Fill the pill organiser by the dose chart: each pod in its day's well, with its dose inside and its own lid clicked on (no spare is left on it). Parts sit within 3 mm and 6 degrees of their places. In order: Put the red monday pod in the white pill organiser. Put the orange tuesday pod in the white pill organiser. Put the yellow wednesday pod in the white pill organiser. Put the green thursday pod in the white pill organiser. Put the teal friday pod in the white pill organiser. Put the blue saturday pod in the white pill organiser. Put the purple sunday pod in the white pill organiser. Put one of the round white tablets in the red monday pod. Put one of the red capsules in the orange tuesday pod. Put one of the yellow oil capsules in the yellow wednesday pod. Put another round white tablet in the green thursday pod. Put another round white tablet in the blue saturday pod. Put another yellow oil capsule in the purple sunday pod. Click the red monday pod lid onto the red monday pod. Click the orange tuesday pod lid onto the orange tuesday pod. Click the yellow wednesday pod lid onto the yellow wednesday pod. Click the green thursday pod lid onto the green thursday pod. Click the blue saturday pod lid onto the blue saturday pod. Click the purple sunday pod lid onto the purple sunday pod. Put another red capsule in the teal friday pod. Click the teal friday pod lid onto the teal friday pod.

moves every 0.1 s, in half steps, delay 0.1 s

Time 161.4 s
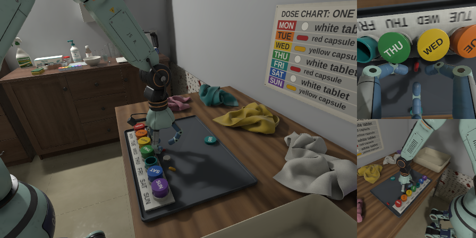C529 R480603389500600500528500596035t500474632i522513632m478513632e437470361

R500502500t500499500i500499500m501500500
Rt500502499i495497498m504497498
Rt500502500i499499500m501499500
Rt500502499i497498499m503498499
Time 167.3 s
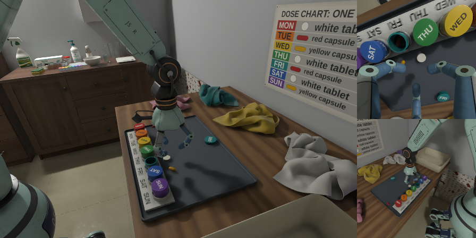C529 R489595376499600499551501586047t500468634i527516633m473515633e437467354

R567502549502536499500
R567504549502536499500
R567504549502536499500
R566504547502534499500
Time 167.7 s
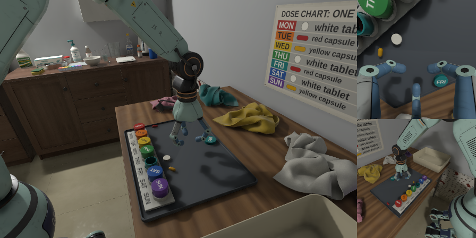C529 R504595386499600500573501568047t500469633i527516633m473515633e445475359

R566508547500534500500
R563512547500534500500
R549520537501528497500
R531526520501520497500
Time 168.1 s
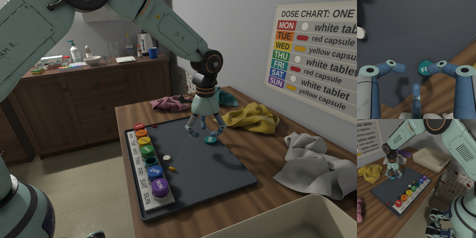C529 R518597397498600499589502546047t500469633i527516633m473515633e454487364

R514524510502510499500
R505520504
R500512500
hold
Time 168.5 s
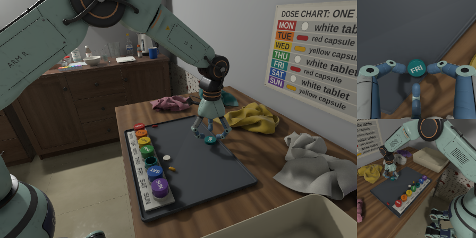C529 R522602400499600500592501538047t500469633i527516633m473515633e457493366

hold
hold
R500508500
R500516500
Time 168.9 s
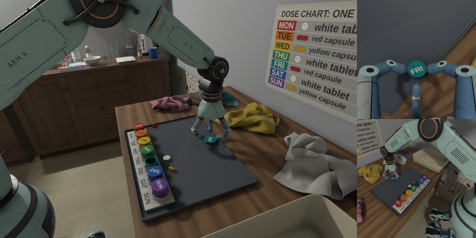C529 R522602400499600500592501538047t500469633i527516633m473515633e457493366

R500516500
R500512500
R500510500
R500506500
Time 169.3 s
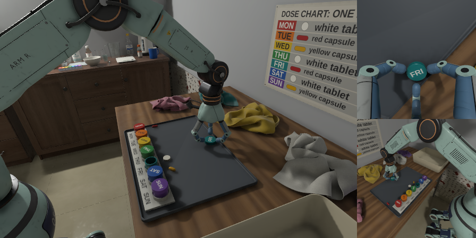C529 R522605400499600500592501538047t500469633i527516633m473515633e458495367

R500504500
hold
hold
hold
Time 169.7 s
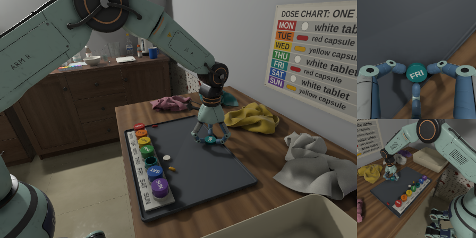C529 R522606400499600500592501538047t500469633i527516633m473515633e458495367

Rt500504500i496497500m505498500
hold
Ri496497500m505498500
Rt500506500i495498500m505497500
Ri499500500m500499500
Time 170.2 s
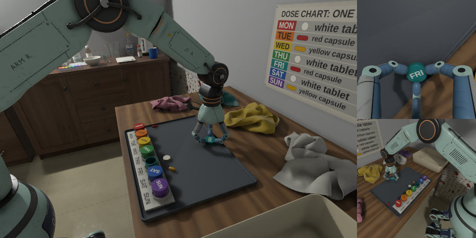C529 R522606400499600500592501538038t500472633i524513633m477513633e458495367

Rt500501499i498500499m501499499
Rt500502498i495497497m505497497
Rt500503498m506496497
R495496496t500503498i494496497
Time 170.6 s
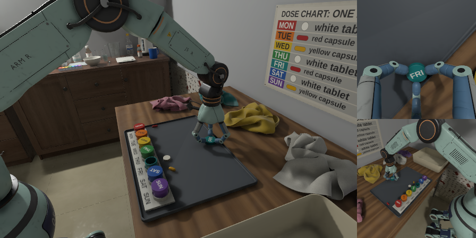C529 R522606400499600500592500538037t500473633i523513633m477513633e458495367

R489488491t500504498m507497497
R473482482500502500500
R454480468
R435478454500502500500
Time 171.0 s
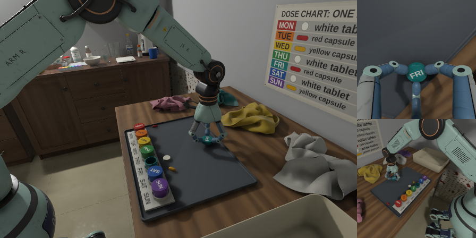C529 R516603396500600500593500538037t500473633i524513633m478513633e454488364

R425478447
R420478443498504501500
R420480443
R419480444498502501500
